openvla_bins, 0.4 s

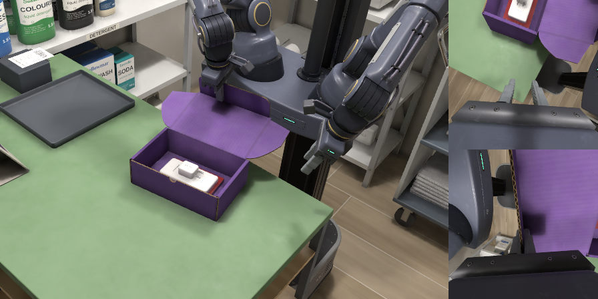R -8 -149 1370, 4 61 79, -48 71 -52, 4. L 196 30 1158, -40 59 70, 27 -66 70, 34. Base. Camera 881, 8 -77 -63

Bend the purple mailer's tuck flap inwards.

127 105 101 82 114 146 150 128 128 128 128 128 127 195 128 128 128
